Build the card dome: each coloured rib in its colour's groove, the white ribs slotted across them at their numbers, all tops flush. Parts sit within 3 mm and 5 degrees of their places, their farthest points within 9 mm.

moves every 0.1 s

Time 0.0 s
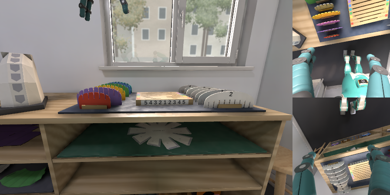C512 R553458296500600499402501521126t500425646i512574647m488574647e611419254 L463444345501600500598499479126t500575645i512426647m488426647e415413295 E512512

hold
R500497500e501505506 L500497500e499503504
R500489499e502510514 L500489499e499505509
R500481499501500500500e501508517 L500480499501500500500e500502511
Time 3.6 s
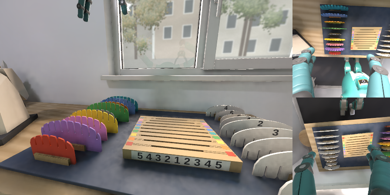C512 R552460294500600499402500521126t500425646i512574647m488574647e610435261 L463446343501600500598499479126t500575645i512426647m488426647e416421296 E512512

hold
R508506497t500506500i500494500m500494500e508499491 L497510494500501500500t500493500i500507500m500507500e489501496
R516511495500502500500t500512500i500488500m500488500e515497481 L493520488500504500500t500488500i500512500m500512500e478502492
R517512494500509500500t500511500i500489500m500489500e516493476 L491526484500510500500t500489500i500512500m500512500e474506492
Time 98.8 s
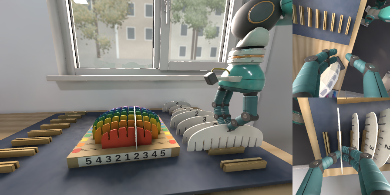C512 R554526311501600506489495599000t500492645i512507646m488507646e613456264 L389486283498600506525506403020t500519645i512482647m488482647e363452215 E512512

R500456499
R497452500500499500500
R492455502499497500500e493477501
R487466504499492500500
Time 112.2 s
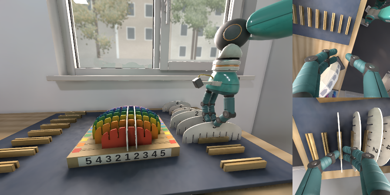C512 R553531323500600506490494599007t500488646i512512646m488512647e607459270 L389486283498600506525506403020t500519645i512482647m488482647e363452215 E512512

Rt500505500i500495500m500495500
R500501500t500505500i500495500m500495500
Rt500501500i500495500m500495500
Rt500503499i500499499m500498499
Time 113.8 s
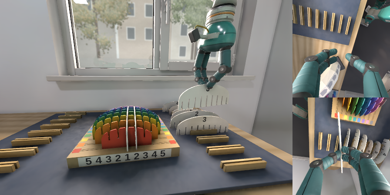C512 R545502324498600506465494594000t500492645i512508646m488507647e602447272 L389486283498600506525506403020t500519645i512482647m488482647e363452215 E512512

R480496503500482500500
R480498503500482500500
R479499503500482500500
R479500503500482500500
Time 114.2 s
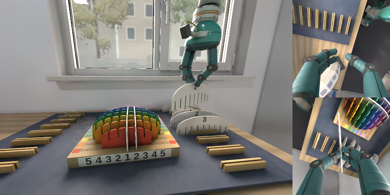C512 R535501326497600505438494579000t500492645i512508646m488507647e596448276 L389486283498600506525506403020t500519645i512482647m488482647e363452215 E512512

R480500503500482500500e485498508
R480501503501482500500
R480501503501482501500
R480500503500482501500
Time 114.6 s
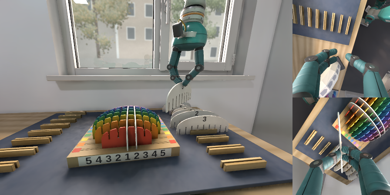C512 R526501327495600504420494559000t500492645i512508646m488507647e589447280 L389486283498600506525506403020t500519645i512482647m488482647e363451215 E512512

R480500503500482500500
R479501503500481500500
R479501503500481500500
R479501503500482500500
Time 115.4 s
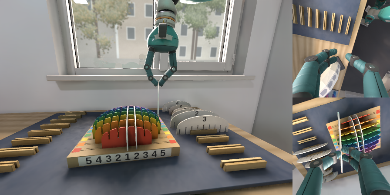C512 R508502330493600500401493508000t500492645i512508646m488507647e573450286 L389486283498600506525506403020t500519645i512482647m488482647e363451215 E512512

R479501503500483500500
R478501503500485500500
R478504503500488500500
R480509503501493500500
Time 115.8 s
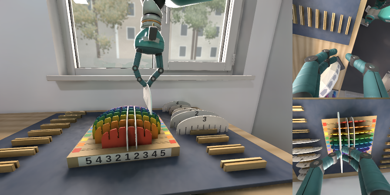C512 R498503331493600498401493487000t500492645i512508646m488507647e563451288 L389486283498600506525506403020t500519645i512482647m488482647e363451215 E512512

R484512503
R491509502
R497503501500500500500
hold
hold
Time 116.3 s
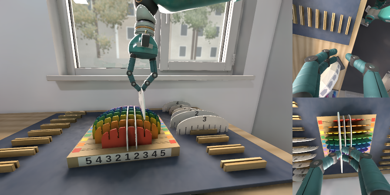C512 R495506332493600499401493486000t500492645i512508646m488507647e559453288 L389486283498600506525506403020t500519645i512482647m488482647e363451215 E512512

R501501500500500501500
R501503500
R500507501
R500510501
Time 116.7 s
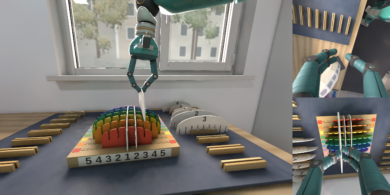C512 R495507332492600499401492486000t500492645i512508646m488507647e560454288 L389486283498600506525506403020t500519645i512482647m488482647e363451215 E512512

R500513500
R500513500
R500513500
R500511500
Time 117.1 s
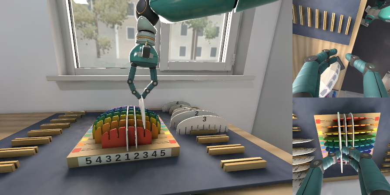C512 R495513332493600499401492486000t500492645i512508646m488507647e560457289 L389486283498600506525506403020t500519645i512482647m488482647e363452215 E512512

R500507500
hold
hold
hold
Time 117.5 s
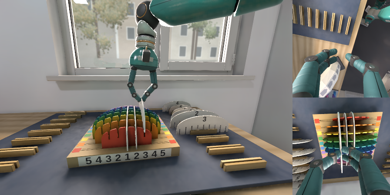C512 R495515332493600499401492486000t500492645i512508646m488507647e560458289 L389486283498600506525506403020t500519645i512482647m488482647e363452215 E512512

R500501500500499500500
hold
R500503500
R500504500
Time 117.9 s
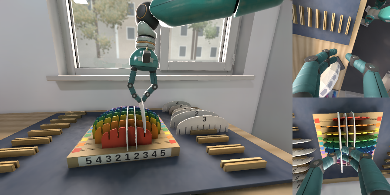C512 R495515332492600499401492485000t500492645i512508646m488507647e560458289 L389486283498600506525506403020t500519645i512482647m488482647e363452215 E512512

R500505500
R500506500
R500506500
R500505500
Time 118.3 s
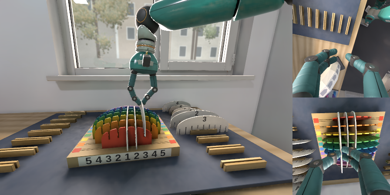C512 R495518332493600499401492485000t500492645i512508646m488507647e560460289 L389486283498600506525506403020t500519645i512482647m488482647e363452215 E512512

R499505500
R499505500e499499500
R500505500
R501505500
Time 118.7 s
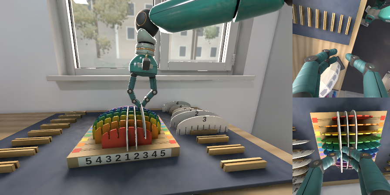C512 R495520332493600499401492485000t500492645i512508646m488507647e560460289 L389486283498600506525506403020t500519645i512482647m488482647e363452215 E512512

R501506500
R500505500
R499504500
hold
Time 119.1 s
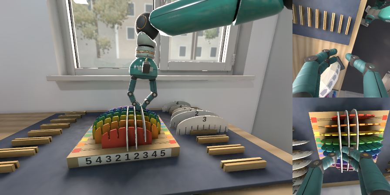C512 R495522332493600499401492485000t500492645i512508646m488507647e560461289 L389486283498600506525506403020t500519645i512482647m488482647e363452215 E512512

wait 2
Rt500508497i500494498
Rt500504499i500497499m500496499
Rt500499500i500501500m500501500
Rt500498500i500502500m500502500
Rt500497500i500503500m500503500
hold
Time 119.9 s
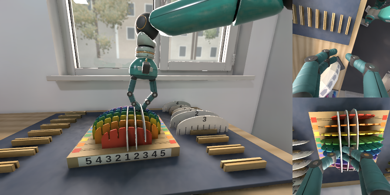C512 R495522332493600499401492485003t500489646i512510646m488510647e560461289 L389486283498600506525506403020t500519645i512482647m488482647e363452215 E512512

Ri500501500
hold
hold
R501494500t500499500
R501486500i500501500
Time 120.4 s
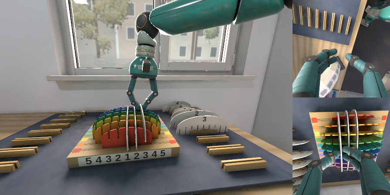C512 R495520332492600499401492485006t500488646i512511646m488511647e560461289 L389486283498600506525506403020t500519645i512482647m488482647e363452215 E512512

R500486500
R500493500
hold
hold
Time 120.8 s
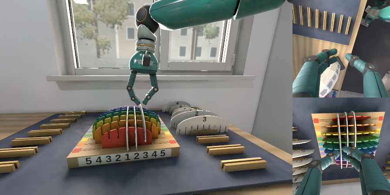C512 R495517332493600499401492485006t500488646i512511646m488511647e560459289 L389486283498600506525506403020t500519645i512482647m488482647e363452215 E512512

R501499500501500493500
R501498500502501487500
R501498500502501484500
R503500500502501484500
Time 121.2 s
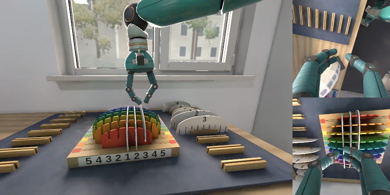C512 R496516332508600501401508486007t500488646i512511646m488511647e553456289 L389486283498600506525506403020t500519645i512482647m488482647e363452215 E512512

R503500500501500490500
hold
hold
hold
hold
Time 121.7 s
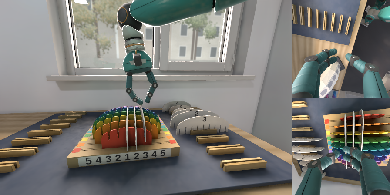C512 R497516332517599502402517486007t500488646i512511646m488511647e549455289 L389486283498600506525506403020t500519645i512482647m488482647e363452215 E512512

R500502500
R500504500
R500504500
R500504500
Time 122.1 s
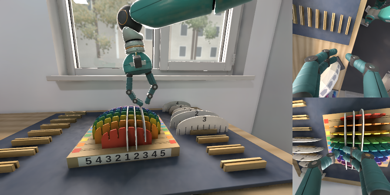C512 R497518332517599502402517486007t500488646i512511646m488511647e549456289 L389486283498600506525506403020t500519645i512482647m488482647e363452215 E512512

R500504500
R500505500
R500505500
R500505500m500501500
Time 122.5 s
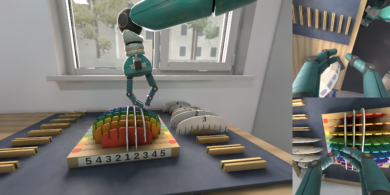C512 R497519332517599502402517486005t500488646i512510646m488510646e549457289 L389486283498600506525506403020t500519645i512482647m488482647e363452215 E512512

R500505500i500501501
R500506500m500502500
R500507499i500503502m500503501
R500500500m500504501
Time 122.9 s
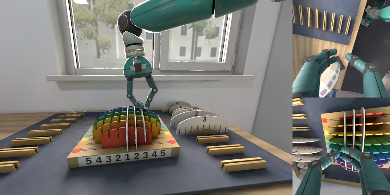C512 R497520332516599502402517486003t500488646i512508645m488509645e549458289 L389486283498600506525506403020t500519645i512482647m488482647e363452215 E512512

Ri500506503m500505502
hold
Ri500505502m500502501
hold
Ri500505502
hold
R500498493500500501500
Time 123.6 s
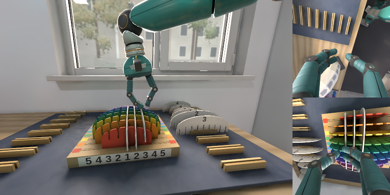C512 R497520332517599502402517486006t500488646i512510647m488511646e549457289 L389486283498600506525506403020t500519645i512482647m488482647e363452215 E512512

R501493484500500503500i500506502
R501492475500500505500m500500501
R502495467499500506500i500499499m500499500
R502500462498500506500i500497499
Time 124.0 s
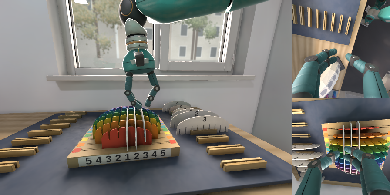C512 R497517322510599502402510486009t500488646i512515648m488512647e559456289 L389486283498600506525506403020t500519645i512482647m488482647e363452215 E512512

R502502461498500507500i500496498e530500497
R502508470499500506500e522504498
R501518485499500504500e513511499
R501518496
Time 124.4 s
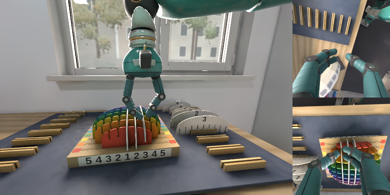C512 R498521310502600500401502486007t500488646i512511646m488512647e568459288 L389486283498600506525506403020t500519645i512482647m488482647e363452215 E512512

R502508501
R503502501
R503500500
hold
